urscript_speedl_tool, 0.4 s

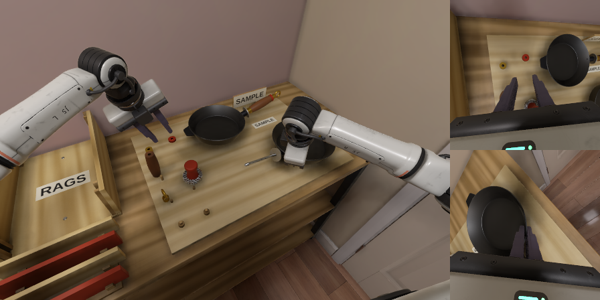R 226 501 438, 28 90 33, -33 41 -85, 5. L -185 418 470, 12 92 37, 82 -30 48, 38. Head -16 46. Camera 540, 0 72 69, 100 0 0

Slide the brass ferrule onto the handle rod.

speedl(in_tool([0.000, 0.000, 0.000, 0.00, 0.00, 0.00]), a=5) # right
rq_move(255) # right
speedl(in_tool([0.075, -0.092, 0.073, 0.32, 0.17, 0.62]), a=5) # left
rq_move(179) # left
set_head([0.00, 0.00])
